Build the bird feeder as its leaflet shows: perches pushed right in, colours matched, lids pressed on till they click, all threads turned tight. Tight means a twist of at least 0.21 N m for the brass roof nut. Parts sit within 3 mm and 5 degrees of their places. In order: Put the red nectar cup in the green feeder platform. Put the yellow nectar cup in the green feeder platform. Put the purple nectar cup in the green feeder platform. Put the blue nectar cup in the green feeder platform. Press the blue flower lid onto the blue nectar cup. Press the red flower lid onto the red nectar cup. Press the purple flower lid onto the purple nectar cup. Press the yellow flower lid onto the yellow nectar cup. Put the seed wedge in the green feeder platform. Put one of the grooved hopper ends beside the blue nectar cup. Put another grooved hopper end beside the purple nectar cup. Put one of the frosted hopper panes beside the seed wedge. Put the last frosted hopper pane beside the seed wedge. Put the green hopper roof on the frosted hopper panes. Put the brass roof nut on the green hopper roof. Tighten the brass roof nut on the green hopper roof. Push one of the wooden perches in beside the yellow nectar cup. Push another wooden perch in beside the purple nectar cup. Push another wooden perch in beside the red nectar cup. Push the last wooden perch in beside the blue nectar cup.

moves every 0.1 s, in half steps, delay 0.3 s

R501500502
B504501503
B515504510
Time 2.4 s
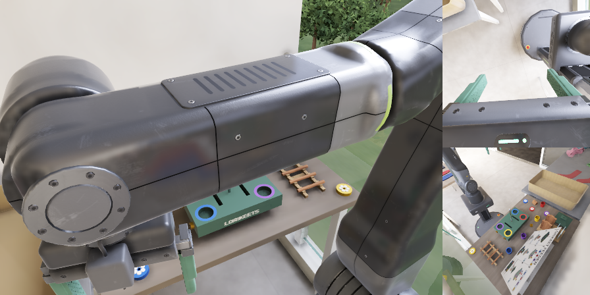C535 R475584300500600500598500521110e563514326

B529508519
B541512528
B550514534
B556516538
B557517539
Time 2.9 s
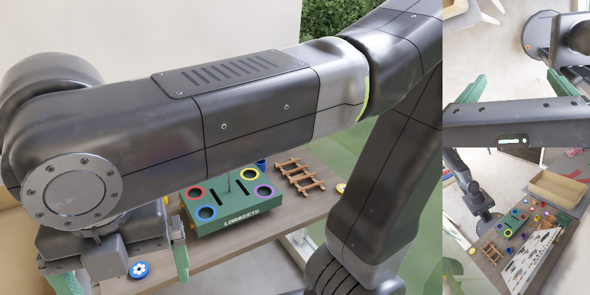C535 R471584304500600500597500525110e560514331

B554516537
B547513533
B537510526
B524507517
B510503507
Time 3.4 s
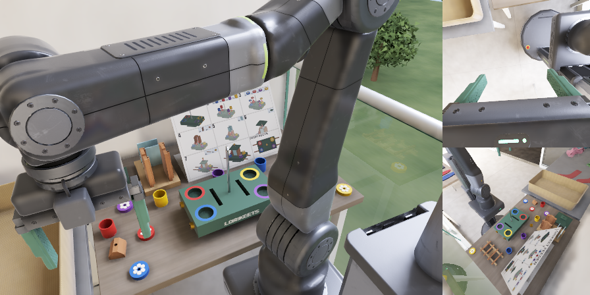C535 R457584319500600500593500538110e541514357

hold
hold
hold
hold
R493514518500500500460
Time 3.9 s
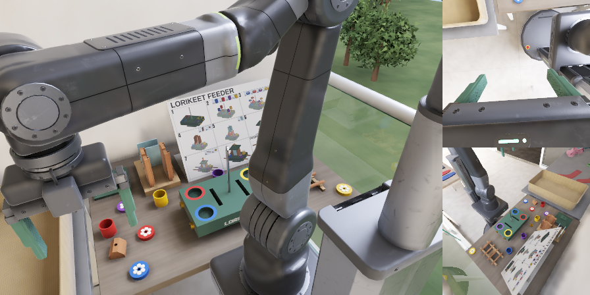C535 R453584322500600500591500542110e533514366

R483532536500500500460
R470550557500500500460
R463562571500500500461
R459570577
R459572577
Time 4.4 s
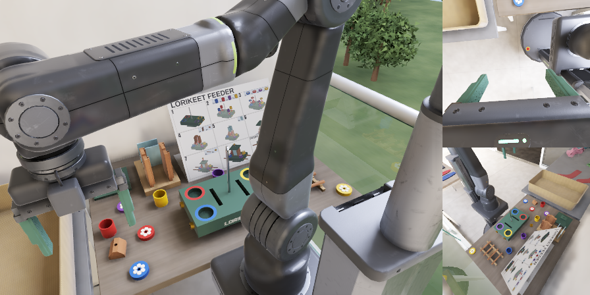C535 R450589327500600500591500542094e533514366

R460572579
R460570579
R460570579
R458572579
R458572579
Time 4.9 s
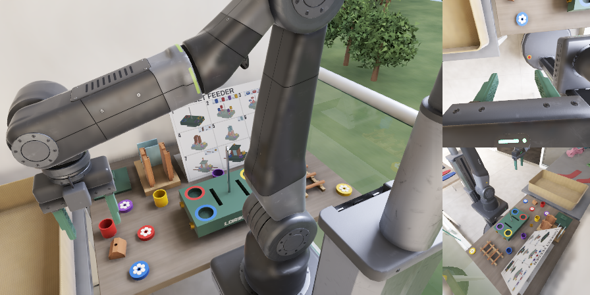C535 R439608347501600500591499542066e525514360

R460572579
R459570577
R459570577
R460570579
R460572579
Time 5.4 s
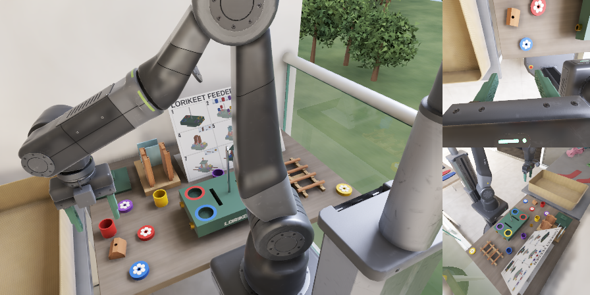C535 R428627368501600500591499542066e506516358

R460572579
R459570577
R459570577
R461570576
R461566571
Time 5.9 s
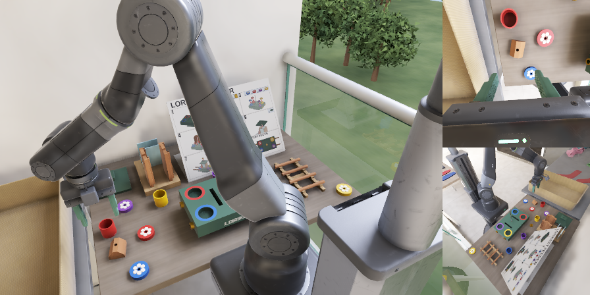C535 R417646388501600500591499542066e482523364

R467558565
R477544547
R486526528
R494510511
hold
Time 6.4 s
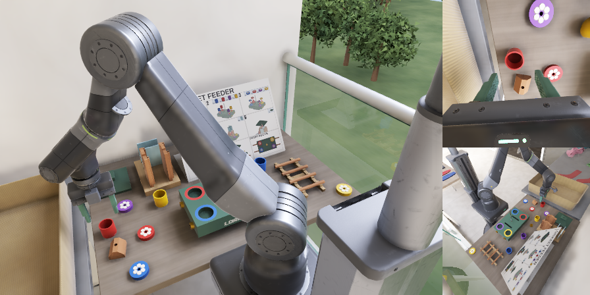C535 R407662406501600500591500542066e462535376

R502498499
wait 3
R504498498
R504496498
hold
hold
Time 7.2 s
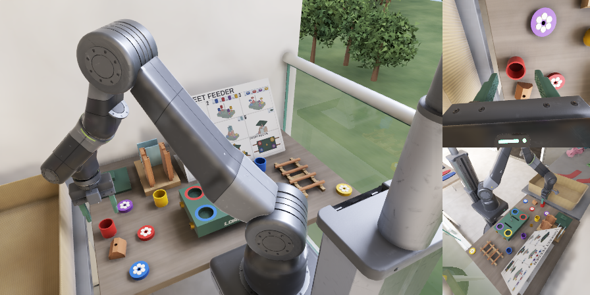C535 R405666409500600500591500542066e459539378

hold
R503508497498502501500
R502520495
R503536497
R503546497
R503548497
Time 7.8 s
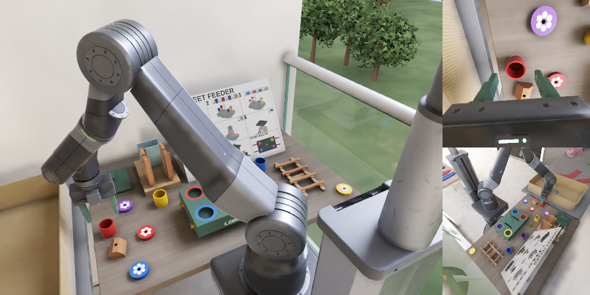C535 R405667409500600499591500541066e459539378

R502538499
R502520499
hold
hold
R503498501500500500460
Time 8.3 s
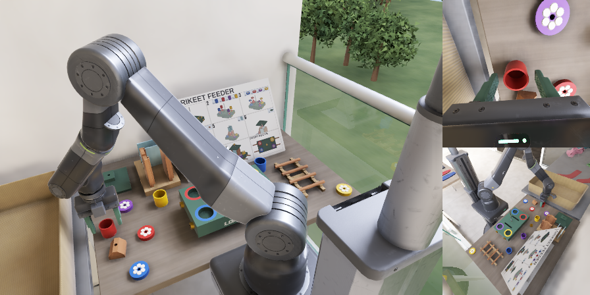C535 R405678408500600499591500541066e452545380

R503500501500500500460
R502500499500500500460
hold
hold
R502498499500500500460
R502498499500500500490
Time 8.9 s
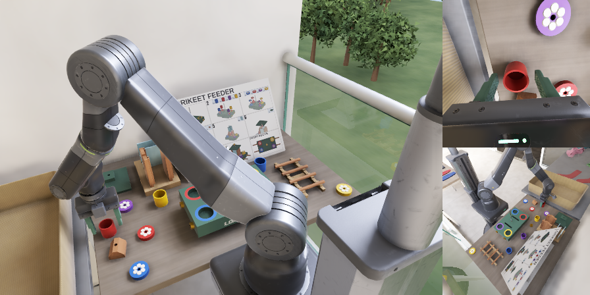C535 R405679408500600499591500541065e452545380

R502498499501500502490
R503498501501500502490
hold
R502498499
hold
hold
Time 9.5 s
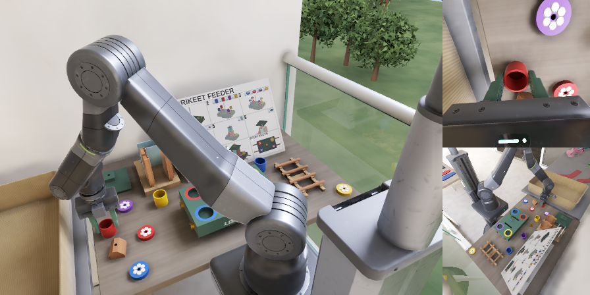C535 R405679408500600500591500541043e452545380

hold
R503480501
R510462502
R536450508
R564450518
R583452525
R590456526
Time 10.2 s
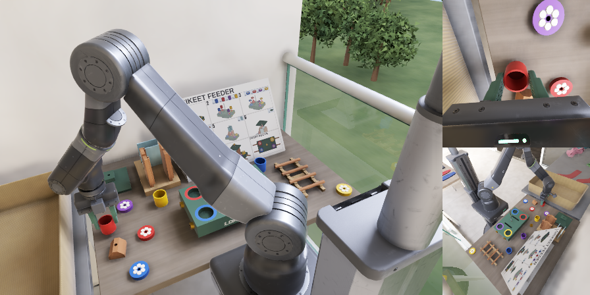C535 R407673409500600500591501541043e454543379

R592458525
R592458525
R593458527
R593460527
R593462527
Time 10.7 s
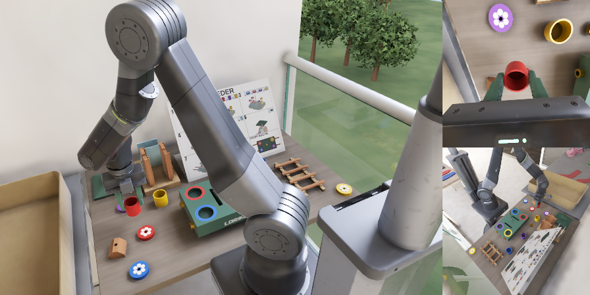C535 R429661415499600499591501541043e472530381

R592466525
R592480525
R591496528
R586512526
R577520521
